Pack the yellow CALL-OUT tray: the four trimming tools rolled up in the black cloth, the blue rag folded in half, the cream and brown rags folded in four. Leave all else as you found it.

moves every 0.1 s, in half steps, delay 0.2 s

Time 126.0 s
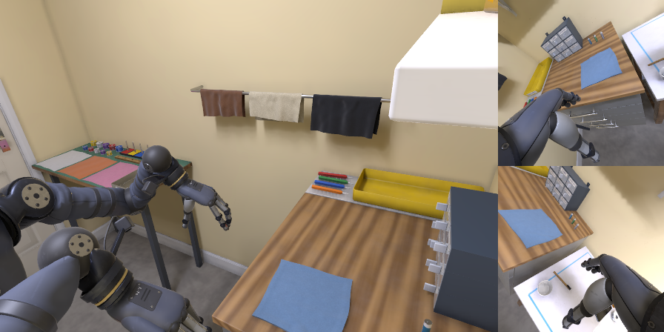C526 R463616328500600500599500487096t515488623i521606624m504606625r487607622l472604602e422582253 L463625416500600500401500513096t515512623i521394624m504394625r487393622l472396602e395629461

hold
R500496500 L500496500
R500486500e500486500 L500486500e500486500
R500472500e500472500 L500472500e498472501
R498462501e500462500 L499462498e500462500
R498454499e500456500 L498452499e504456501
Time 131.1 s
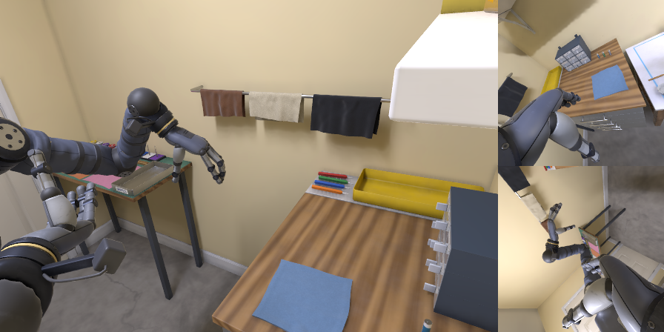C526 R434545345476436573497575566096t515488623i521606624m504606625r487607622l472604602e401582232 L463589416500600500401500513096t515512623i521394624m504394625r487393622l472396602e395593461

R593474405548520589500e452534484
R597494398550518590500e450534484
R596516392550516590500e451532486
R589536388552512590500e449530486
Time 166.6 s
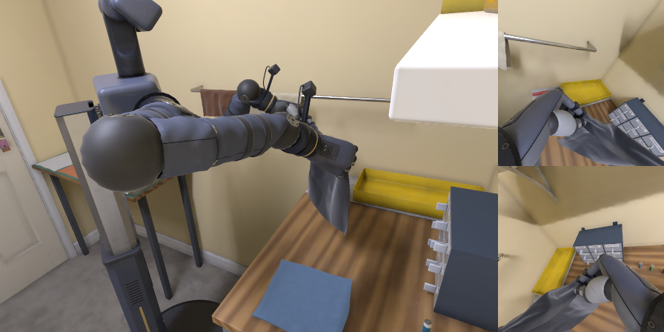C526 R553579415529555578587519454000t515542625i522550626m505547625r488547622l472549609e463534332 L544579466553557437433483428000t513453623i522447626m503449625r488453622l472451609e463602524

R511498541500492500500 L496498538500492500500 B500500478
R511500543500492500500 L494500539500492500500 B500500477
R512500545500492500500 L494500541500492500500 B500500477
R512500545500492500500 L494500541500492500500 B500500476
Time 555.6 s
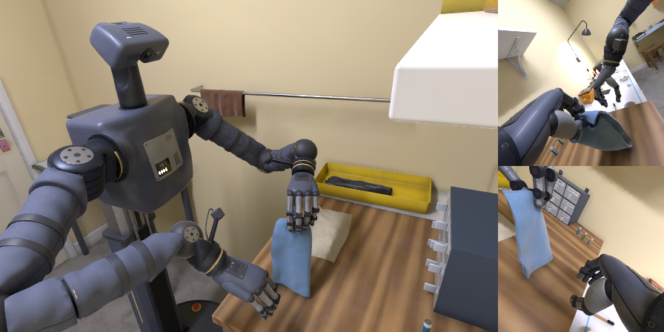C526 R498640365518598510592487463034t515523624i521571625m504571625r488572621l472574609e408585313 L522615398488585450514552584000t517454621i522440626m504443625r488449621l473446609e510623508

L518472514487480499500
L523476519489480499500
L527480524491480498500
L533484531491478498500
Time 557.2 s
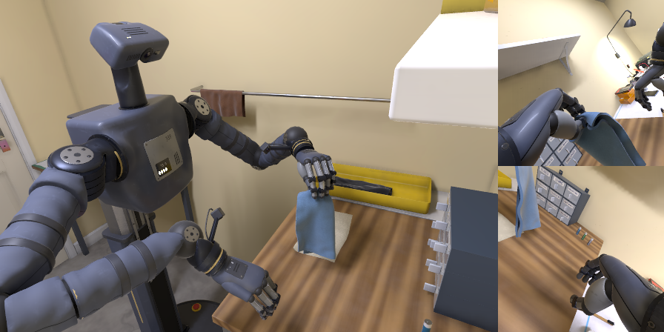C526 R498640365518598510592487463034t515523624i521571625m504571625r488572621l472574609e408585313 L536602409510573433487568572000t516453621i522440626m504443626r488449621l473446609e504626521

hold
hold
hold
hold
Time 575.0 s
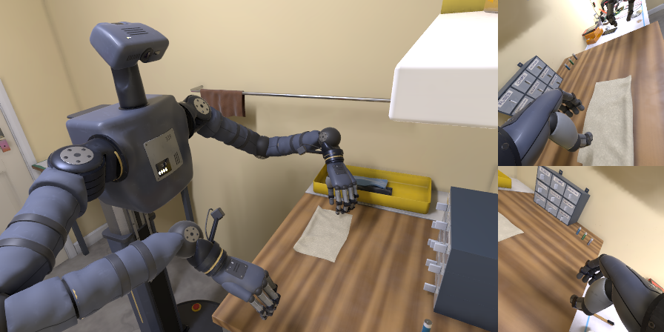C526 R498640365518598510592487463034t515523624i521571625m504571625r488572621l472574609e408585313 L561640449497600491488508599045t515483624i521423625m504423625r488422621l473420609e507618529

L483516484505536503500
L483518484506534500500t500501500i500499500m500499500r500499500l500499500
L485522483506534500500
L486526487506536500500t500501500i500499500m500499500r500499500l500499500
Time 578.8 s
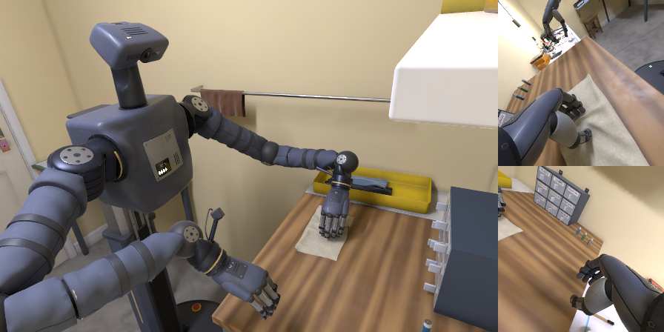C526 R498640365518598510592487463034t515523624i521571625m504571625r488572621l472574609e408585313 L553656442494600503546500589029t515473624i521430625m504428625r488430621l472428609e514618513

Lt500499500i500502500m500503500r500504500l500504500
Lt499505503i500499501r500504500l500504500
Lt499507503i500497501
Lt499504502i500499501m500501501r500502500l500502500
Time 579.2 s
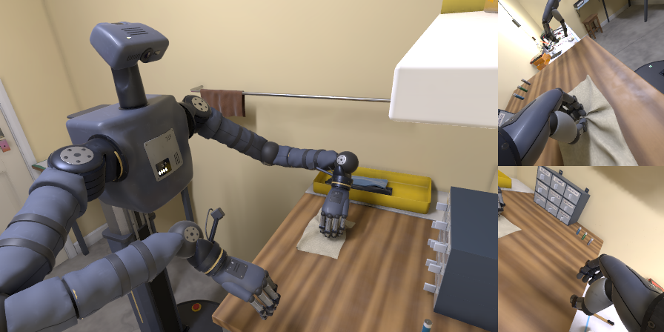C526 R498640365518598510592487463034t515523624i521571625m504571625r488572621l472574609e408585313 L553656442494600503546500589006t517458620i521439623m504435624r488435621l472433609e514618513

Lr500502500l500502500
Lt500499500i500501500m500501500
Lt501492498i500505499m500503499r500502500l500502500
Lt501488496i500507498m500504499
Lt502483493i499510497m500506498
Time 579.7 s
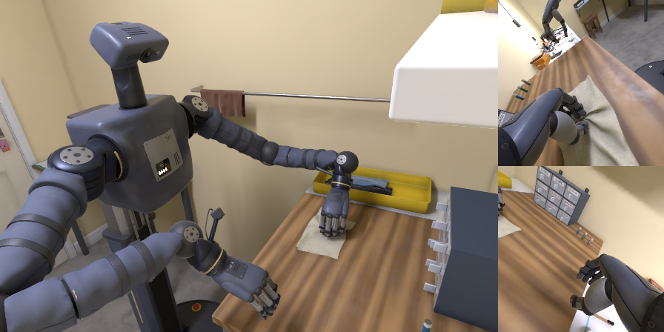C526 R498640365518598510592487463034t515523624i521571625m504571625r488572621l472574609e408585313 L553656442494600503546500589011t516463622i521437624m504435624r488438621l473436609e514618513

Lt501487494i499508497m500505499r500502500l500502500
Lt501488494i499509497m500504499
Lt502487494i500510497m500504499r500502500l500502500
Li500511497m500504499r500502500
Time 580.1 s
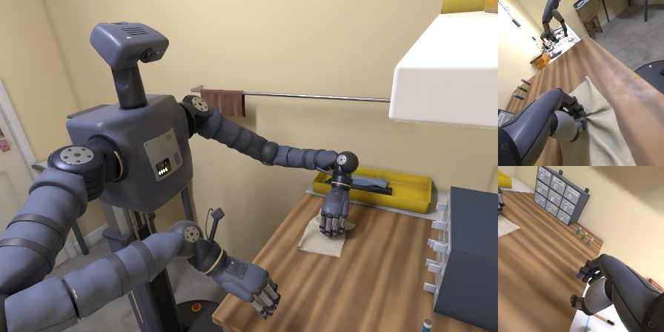C526 R498640365518598510592487463034t515523624i521571625m504571625r488572621l472574609e408585313 L553656442494600503546500589000t516454620i520441623m504441623r488440621l473438609e514618513

Lm500504499l500502500
Lt502486494i500512496m500505499r500502500
Lt502485493l500502500
Li499512496r500502500l500502500
Lt501485493i499513496m501504499
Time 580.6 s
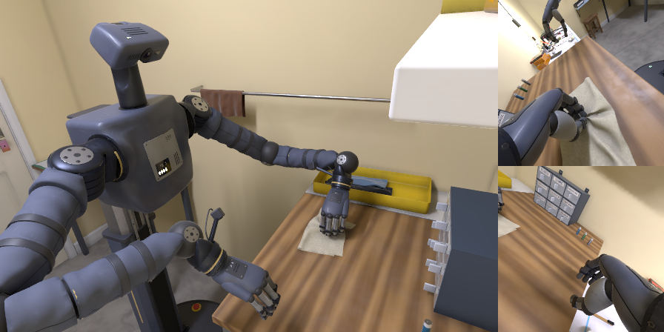C526 R498640365518598510592487463034t515523624i521571625m504571625r488572621l472574609e408585313 L553656442494600503546500589000t517454620i521441624m504443624r488443621l473441609e514618513

hold
Lt502484493m500505498r500501500l500501500
Li499514495r500502500l500502500
hold
Lt502484492i498515494m501505498
Lr500501500l500501500
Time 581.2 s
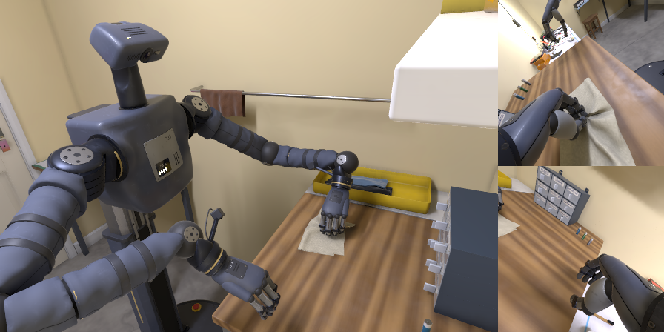C526 R498640365518598510592487463034t515523624i521571625m504571625r488572621l472574609e408585313 L553656442494600503546500589000t516452620i522441625m504444624r488446621l473444609e514618513

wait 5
L501502502
Lt502486493
Lt501487494i499514495
Lt501492497i499511496m500503499r500499500l500499500
Lt499504502i499505499m500499501r500496500l500496500
Lt499512503i499501499m500497501r500494500l500494500
Lt499515504i500499500m500495501r500493500l500494500
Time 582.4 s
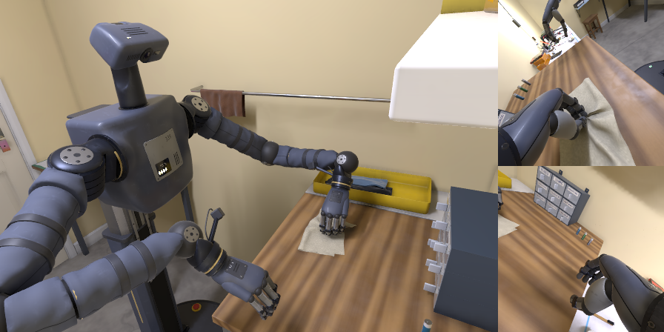C526 R498640365518598510592487463034t515523624i521571625m504571625r488572621l472574609e408585313 L553656442494600503546500589000t516452621i522441626m504445624r488447621l473445609e514618513

Lt499514503m500495501r500496500l500496500
Lt499511501i500497500m500493501r500496500l500496500
Lt499510501i500497500m500494501r500498500
Lt500509501i500497500m500494501r500497500l500497500
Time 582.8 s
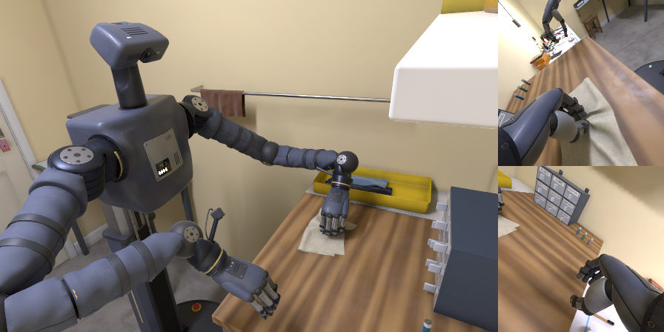C526 R498640365518598510592487463034t515523624i521571625m504571625r488572621l472574609e408585313 L553656442494600503546500589008t515464624i521441625m504442624r488440621l473438609e514618513

hold
Lt500506500i500498500m499495501r500498500l500498500
Lt500505500
Lt500505500i500498500m500495501r500497500l499497500
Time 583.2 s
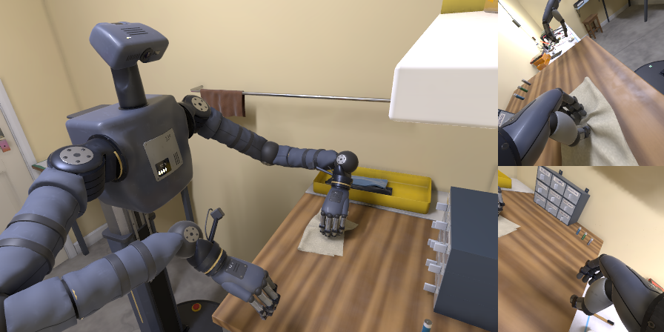C526 R498640365518598510592487463034t515523624i521571625m504571625r488572621l472574609e408585313 L553656442494600503546500589020t515472625i521437625m504436625r488437621l473435609e514618513

Li500498500m500495501r500498500
Lt501503500i500497500m500494501r500497500l500497500
hold
Lt501503500i500497500m500494501r500497500l500498500
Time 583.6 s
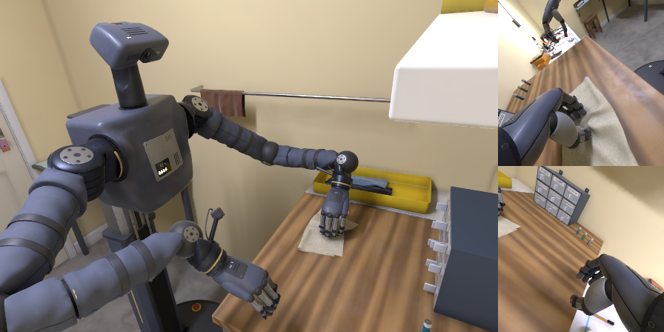C526 R498640365518598510592487463034t515523624i521571625m504571625r488572621l472574609e408585313 L553656442494600503546500589027t515476624i521435625m504434625r488434621l472432609e514618513

hold
Li500498500m500493501r500497500l500497500
Ll500498500
Lt500503500i500497500m500493501r500498500l500497500
Lt499502501i500498500
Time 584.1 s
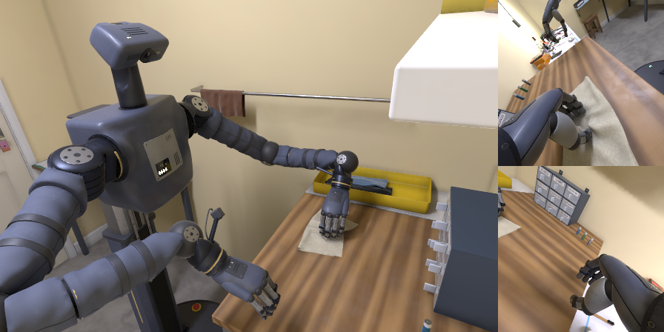C526 R498640365518598510592487463034t515523624i521571625m504571625r488572621l472574609e408585313 L553656442494600503546500589033t516478624i521431625m504429625r488430621l473429609e514618513

Lt499503501i500497500m500494502r500498500l500497500
Lr500498500
Lt500504500i500497500m500495501r500497500l500498500
Lt500503500
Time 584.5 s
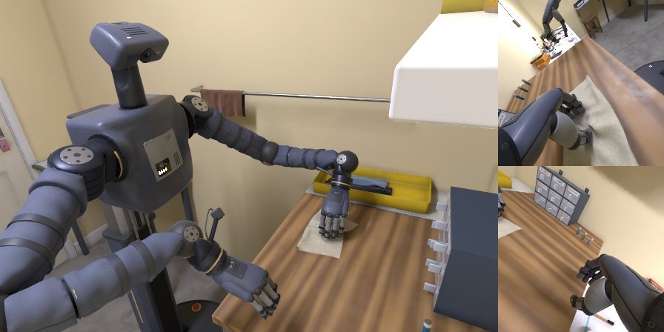C526 R498640365518598510592487463034t515523624i521571625m504571625r488572621l472574609e408585313 L553656442494600503546500589038t515480625i521428625m504425625r488428621l473426609e514618513

Lt500504500i500498500m500494501r500497500l500497500
Lm500495501l500498500
Lt500504500i500498500m500494501r500498500l500497500
Lt500503499
Lt500504499i500497500m500494501r500497500l500497500
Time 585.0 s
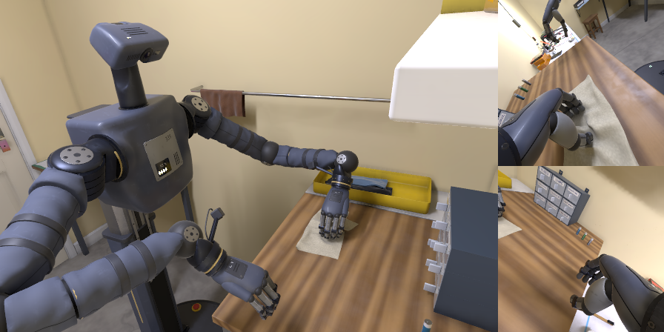C526 R498640365518598510592487463034t515523624i521571625m504571625r488572621l472574609e408585313 L553656442494600502546500589045t515484625i521425625m504423625r487424621l473422609e514618513

Lt500502500r500498500
Li500497500m500494500r500497500l500498500
Lt500499500
Lt501500500i500497500m499494500r500497500l500498500
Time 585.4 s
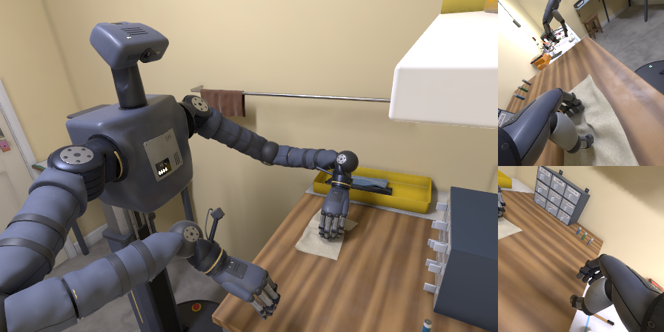C526 R498640365518598510592487463034t515523624i521571625m504571625r488572621l472574609e408585313 L553656442494600502546501589051t515487624i521422625m504420625r487421621l473419609e514618513

Lt500501500l500498500
hold
Lt500501500m500497501
Lm500498501
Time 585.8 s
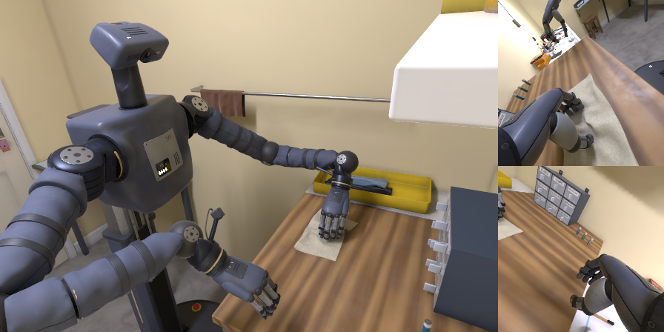C526 R498640365518598510592487463034t515523624i521571625m504571625r488572621l472574609e408585313 L553656442494600502546501589054t515487624i521419625m504416625r487419621l473417609e514618513

Lm500499501
hold
Lt501503500i500498500m500498501r500498500l500498500
L501504502501498502500t500502500
L501504504501496502500t500503500i500497500m500497501r500497500l500498500
L501504504500496500500m500497501
L499504504500496500500t500504500i500497500m500496501r500497500l500498500
L499504504502496499500r500498500l500498500
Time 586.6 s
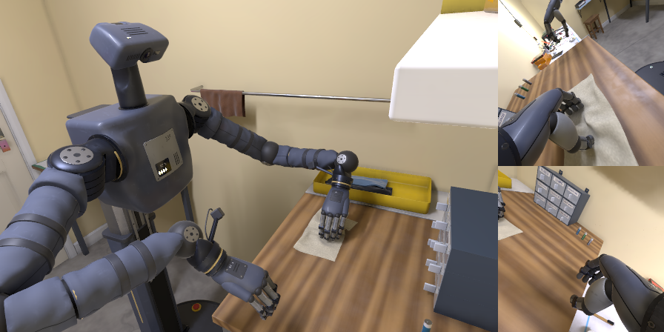C526 R498640365518598510592487463034t515523624i521571625m504571625r488572621l472574609e408585313 L553656442493600502545501589058t515489624i521417625m504415625r487416621l473414609e514618513

L501504504502496499500t500505500i500497500m500495500r500497500
L501504504502496499500t500503500l500498500
L501504504501496502500t500503500i500497500m500495500r500497500l500497499
L501504504500496500500t500501500
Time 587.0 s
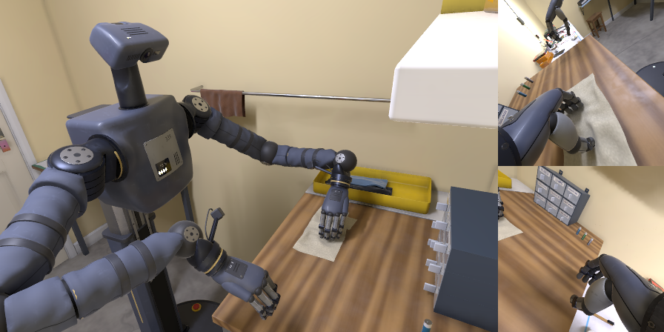C526 R498640365518598510592487463034t515523624i521571625m504571625r488572621l472574609e408585313 L554656443494600502542501591065t515493624i521413625m504412626r487413621l473411609e513618515

L499504504t500502500i500497500m500495500r500497500l500497499
L499504504502498499500t500503500
L501502504502496501500t500505500i499497500m500495500r500497500l499497499
L501502504
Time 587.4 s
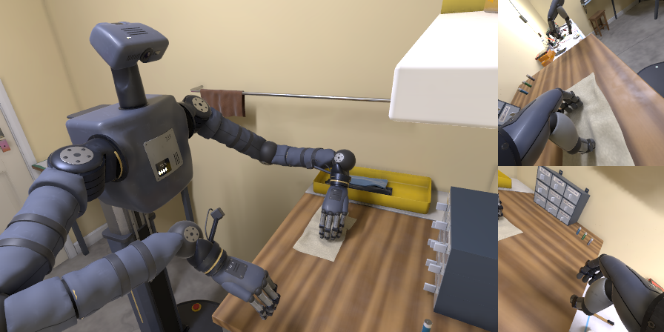C526 R498640365518598510592487463034t515523624i521571625m504571625r488572621l472574609e408585313 L554656444494600501540501592071t515495624i522410625m504408625r487410621l473409609e512619516

L501504504500498500500t501504500i500497500m500496500r500497500l500497499
L499502504500498500500t500502500l500498499
L499502504500496500500t500501500m500498501
hold
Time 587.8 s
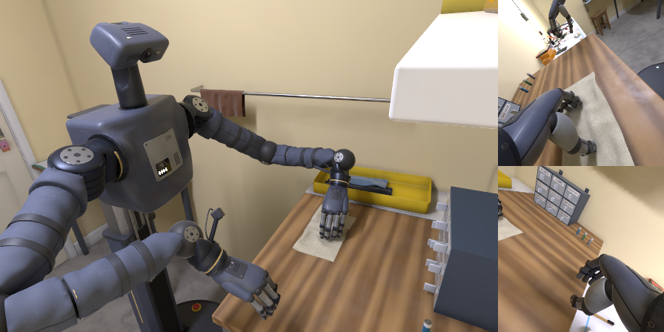C526 R498640365518598510592487463034t515523624i521571625m504571625r488572621l472574609e408585313 L554656445493600502538501592079t515500624i521407625m504405625r487407622l472406607e512619517

Lm500500501
hold
Lt500495500i500502500r500504500l499501500
Lt501492501i500504501m500501500
L501502502502498499500t500495501i500502501r500502500l499499500
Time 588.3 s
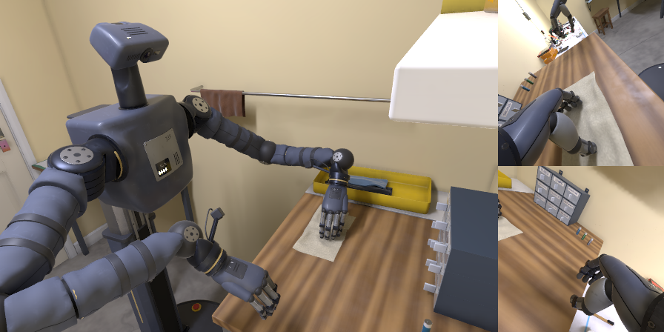C526 R498640365518598510592487463034t515523624i521571625m504571625r488572621l472574609e408585313 L554656445493600501536501593081t515501624i521406625m504403626r487405622l473407608e512619518

L499502502502496499500t500502500i500498500r500497500l499494498
L499504502500494500500t500506499i500496499r500495500l499493497
L499504504500494500500t500508499i500495499m499500500r500495500l500494498
L497502505500494500500t501507500
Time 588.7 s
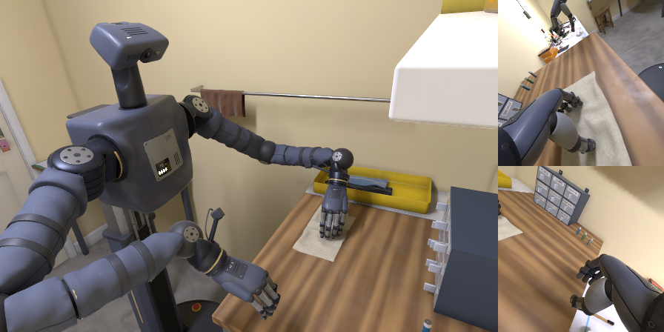C526 R498640365518598510592487463034t515523624i521571625m504571625r488572621l472574609e408585313 L554656446493600502535501594076t515496625i521408626m504403625r487408622l472408608e511619518

L499502504500494500500t501505500i500497500m500499500r500497500l500496498
L499502504500494500500t500502500l500498499
L499502504500494500500t500502500m500498500r500498500
L499502504500494500500i500499500l500499500
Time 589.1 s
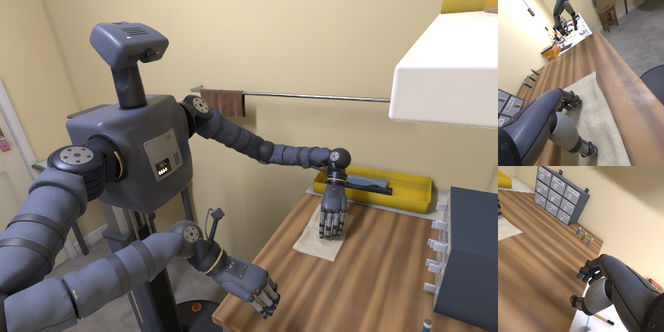C526 R498640365518598510592487463034t515523624i521571625m504571625r488572621l472574609e408585313 L553656446493600501531502595087t515505625i521403625m504402625r487403622l472402606e510620520

L499502504501494502500
Lm500499500
hold
Lt501501499
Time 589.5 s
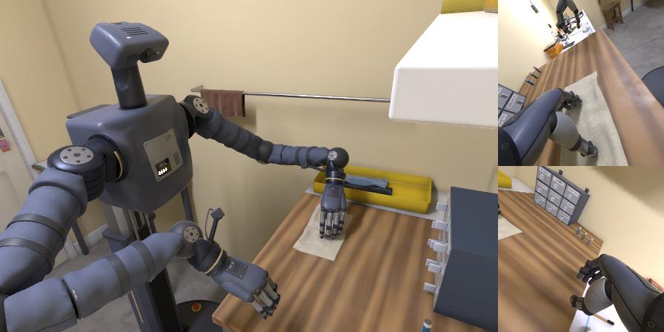C526 R498640365518598510592487463034t515523624i521571625m504571625r488572621l472574609e408585313 L553656447493600500527501596090t514506625i521401625m504401625r487401622l472401605e509620522

hold
L500500500t501498499i500502500m500502500r500501500l499500500
L501492502t501489502i500507501m500504500r500506500l500504502
L501484502t501477502i499513501m500508500r500507500l500505502
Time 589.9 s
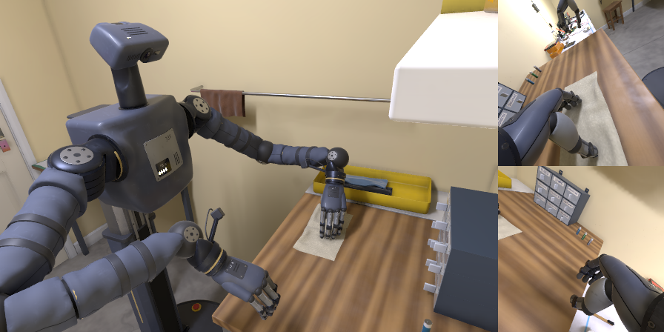C526 R498640365518598510592487463034t515523624i521571625m504571625r488572621l472574609e408585313 L553656447493600500526502597090t515506624i521401625m504400625r487401622l473402606e509620522

L501480502t501471500i499516501m500510500r500507500l500504502
L503484503t500483499i500509500m500507500r500505500l500503501
L506488507499502498500t499514499i500493499m500499500r500499500l500499500
L507490513499506498500t499515499i500496499m500502500r500503500l500503501
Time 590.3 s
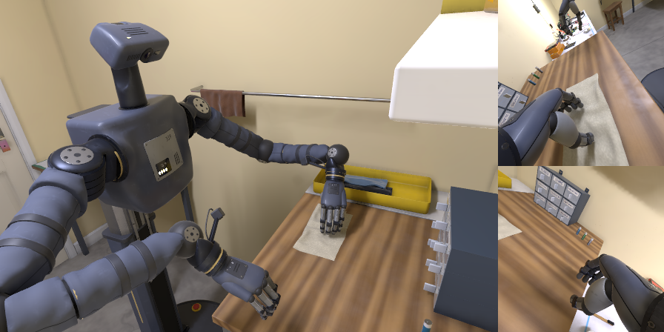C526 R498640365518598510592487463034t515523624i521571625m504571625r488572621l472574609e408585313 L553653448492600500526502597052t516480625i520416627m504410625r487409622l472407608e510619522

L511492518500508500500t499514499i500495499m500499500r501500500l500500501
L512494522501506502500t500502499i500502499m500503500r500503500l500503501
L514496523500506500500t500494500i500502500m500502500
L515496525500508500500t500496500i500503500m500503500r500503500l500503500
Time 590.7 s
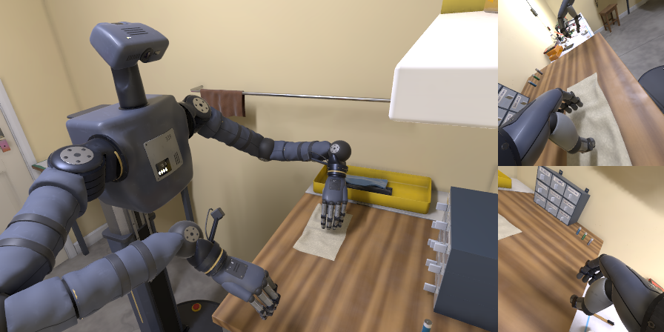C526 R498640365518598510592487463034t515523624i521571625m504571625r488572621l472574609e408585313 L555651451493600501530502595068t515494624i521411625m504411625r488411622l472409608e511618522

L517496527500508500500t500494500i500504500r500504500l499501500
L517498527500506500500t501487499i500508500m500504500r500506500l499502499
L515500525500506500500t500500501i500501500m500501500r500504500
L512502524500508500500t500493500i500505500m500504500r500505500l500503499
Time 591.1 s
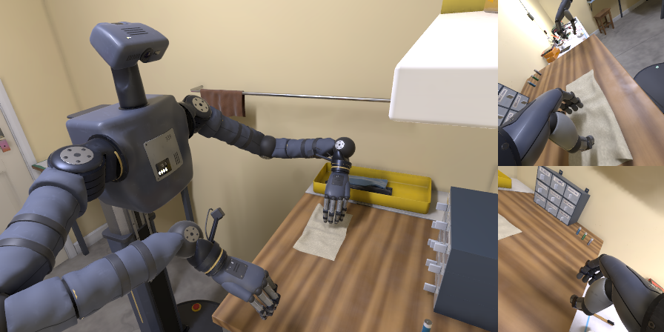C526 R498640365518598510592487463034t515523624i521571625m504571625r488572621l472574609e408585313 L559650456493600501535502594058t515488624i521416625m504414625r487415622l473416611e512616523

L512502524500508500500t499503500i500502500l500500499
L514504523500508500500t500498499i500505500m500505500r500505500l500504500
L514506523500508500500m500505500
L514508521500508500500t500496500i500505500m500505500r500505500l500505500
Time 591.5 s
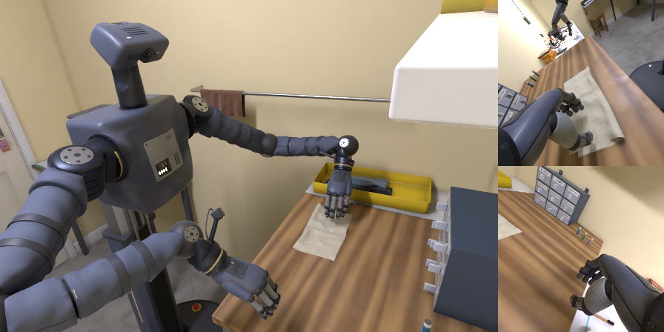C526 R498640365518598510592487463034t515523624i521571625m504571625r488572621l472574609e408585313 L562651462493600501540502591049t515483624i521421625m504418625r487420622l473417609e513614524

L514508523502508499500m500505500l500504500
L514508521502508499500t500498500i500502500m500501500
L509506512t501489498i500506499m500503499
L503502503t500497500i500502500m500501500
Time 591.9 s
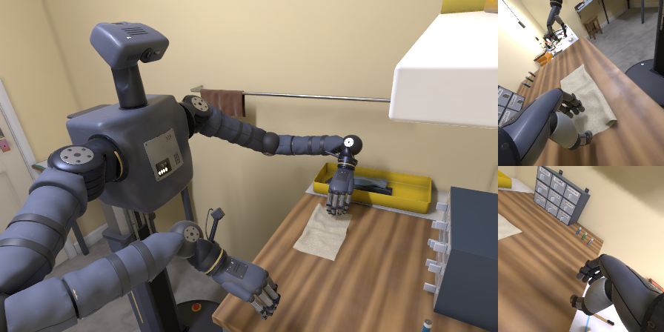C526 R498640365518598510592487463034t515523624i521571625m504571625r488572621l472574609e408585313 L565652467493600502546502589040t515480624i521426625m504424625r487425622l473423609e515612523

Lt500490498i500506499m500504499
Lt499506501i501497501m500501501
hold
hold
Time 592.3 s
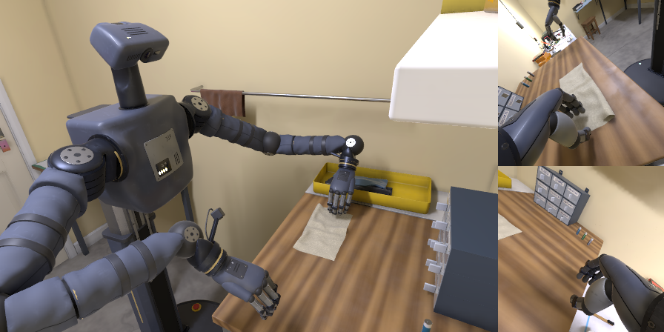C526 R498640365518598510592487463034t515523624i521571625m504571625r488572621l472574609e408585313 L566653468493600502547502588029t515472623i521431625m504427625r487426622l473423609e515612522

L501504502t500504501i500497500m500498500r500498500l500499500
L501508502t500502500
L500512500r500499500
L500512500
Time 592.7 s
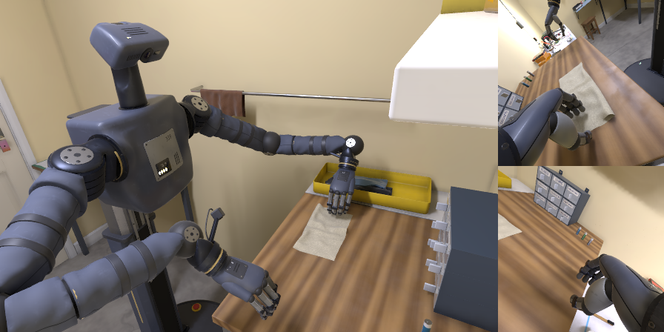C526 R498640365518598510592487463034t515523624i521571625m504571625r488572621l472574609e408585313 L566654468493600502547501588040t515481625i521426626m504426626r487425622l473423609e515612522

L501510502
L501508502
L498506501
hold
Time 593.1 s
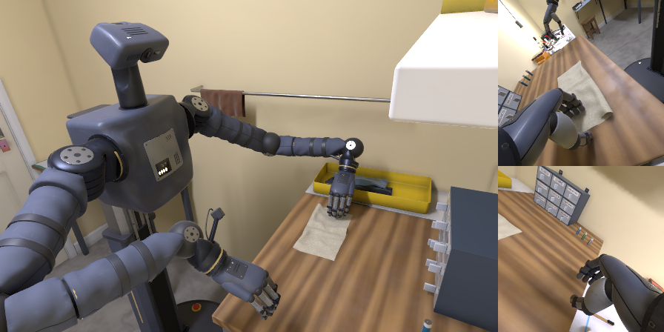C526 R498640365518598510592487463034t515523624i521571625m504571625r488572621l472574609e408585313 L566656468493600502547501588042t515481624i521425626m504425625r487424622l473423609e515612522

hold
hold
L501504502498500501500
L501504502495500503500t500499500i500501500r500503500l500503500
L500504500m500501500r500501500l500501500
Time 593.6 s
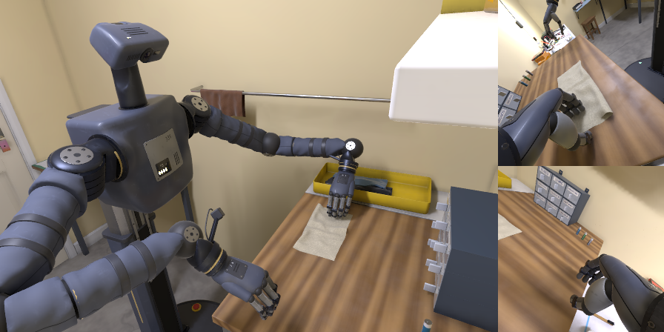C526 R498640365518598510592487463034t515523624i521571625m504571625r488572621l472574609e408585313 L566656468493600502547502588041t515481624i521425626m504425625r487424622l473423609e515613522

Lm499500500r500503500l500503500
L497506497t501492499i500504499m500502499r500505500l500505500
Lt501484497i499508498m500504499
L497506497t502476494i499512497m501506498r500501500l499500500
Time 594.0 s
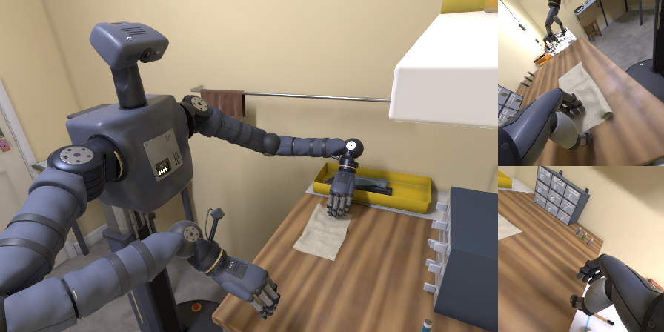C526 R498640365518598510592487463034t515523624i521571625m504571625r488572621l472574609e408585313 L566656468492600500547504588041t515481624i521426626m504425625r487427622l473425609e515613522

L499504496498500501500t502480495i500511498m500506499l500499500
R500500500 L499502496t502483494i500510498m500507499r500504500l500504500
Lt501491498i500507499m500506500r500506500l500506500
L498500499t500498500i500503500m500505500r500507500l500507500
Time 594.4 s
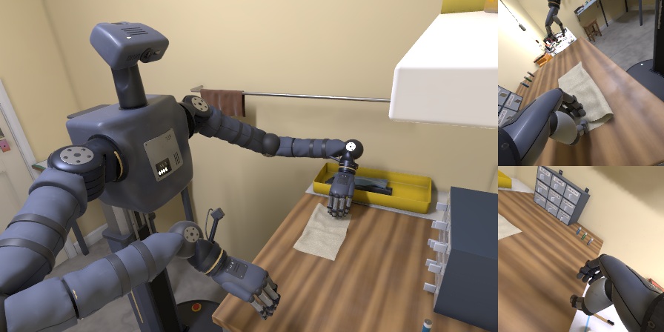C526 R498640365518598510592487463034t515523624i521571625m504571625r488572621l472574609e408585313 L565657467492600499547505588007t517458619i521439623m504432623r487430622l473428609e515613522

L498500499499500502500t499504503i500501501r500506500l500506500
L499500498t499507503i500500501m500501501r500505500l500505500
L499500496t499507503
Lt499507503i500498501m500499501r500500499l499500500
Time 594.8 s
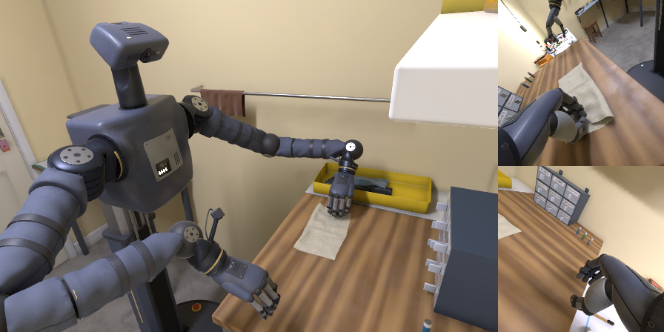C526 R498640365518598510592487463034t515523624i521571625m504571625r488572621l472574609e408585313 L565657467491600498547506588001t517456619i521441624m504437623r487438622l473436609e514613522

L499502496498500501500t499508503i500496501r500497500l500497500
L499502496t499509502i500495501m500498501r500496500l500496500
Lt499507502i500498501m500500501r500498500l500498500
L499504498t499507502
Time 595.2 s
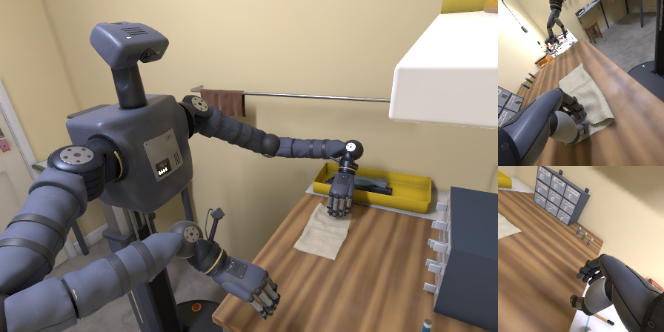C526 R498640365518598510592487463034t515523624i521571625m504571625r488572621l472574609e408585313 L565656466491600497547507588010t516463623i521438625m504437624r487438621l472436609e515613521

L499504498498500501500t499504502i500502500m500502501r500501500l500502500
L498504499t500494498i500505498m500502499r500505500l500505500
L498506499t501482494i500510497m500505498r500506500l500506500
Lt502474489i500513495m500507497
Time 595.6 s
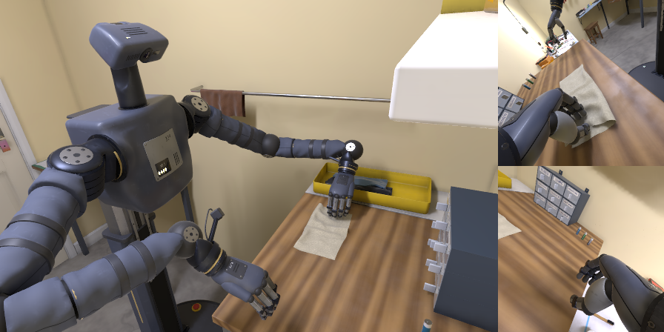C526 R497640365518598510592487463034t515523624i521571625m504571625r488572621l472574609e408585313 L564656465491600497547507588013t516467624i521438625m504438625r487437621l472436609e514614521

L499502496t499506503i500498502m500501501r500500501l501500500
Lt499504502i500499501m500498501r500501500l500501500
L499502498t501494498i499506498m500501500r500502500l500502500
L499502498t503480491i499513495m500505498r500504500l500504500
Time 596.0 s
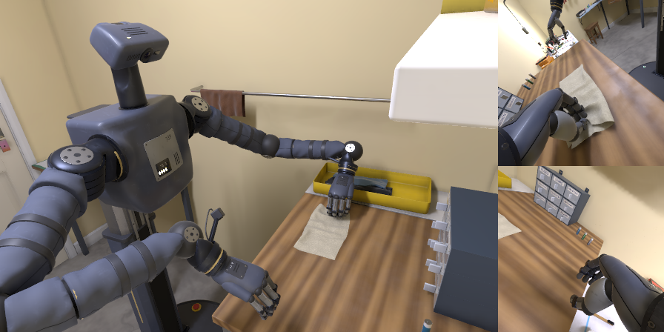C526 R498640365518598510592487463034t515523624i521571625m504571625r488572621l472574609e408585313 L564657465490599496547508588000t516458622i521442625m504443624r487442622l473440609e514614521

L499502496t503480491
Lm500504499
L498502499t503482491r500501500
L497502497t503482491i499514495m500504499r500501500l500501500
